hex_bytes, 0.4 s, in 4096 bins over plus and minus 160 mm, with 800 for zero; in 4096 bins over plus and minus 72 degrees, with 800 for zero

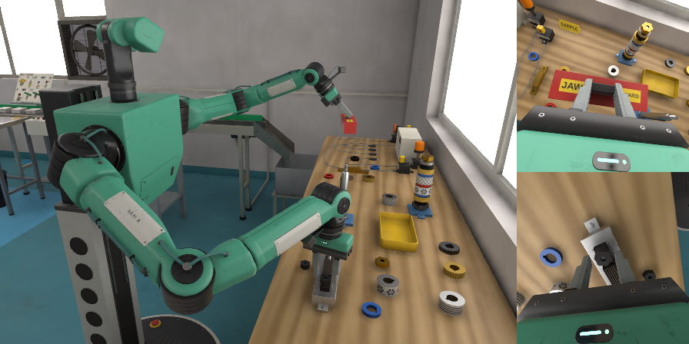R 163 576 786, 0 100 0, -86 0 51, 39. L 348 301 1439, 68 73 -9, -13 0 -99, 35. Base. Camera 1467, -1 35 94, 100 1 0

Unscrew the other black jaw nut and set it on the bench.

7FD8048177FF80184AA53800800800800800800C57800800800
